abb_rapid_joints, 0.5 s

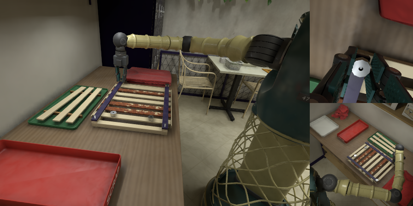R joints 111 107 73 95 82 93 127, 424 -894 65, 0 -1 -100, -65 76 0, 25. Torso joints 635. Base. Camera 971 -38 457, -62 -61 -49, -73 68 8
MoveAbsJ [110.5,107.0,73.3,94.5,82.4,93.3,127.4], vmax, fine, tool0;
g_MoveTo 25.1;
Set_torso [634.6];
Set_base [0.0,0.0,0.0];

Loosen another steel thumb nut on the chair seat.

MoveAbsJ [110.7,107.2,73.4,94.6,82.5,93.1,69.4], vmax, fine, tool0;
g_MoveTo 20.3;
Set_base [0.1,0.0,0.0];
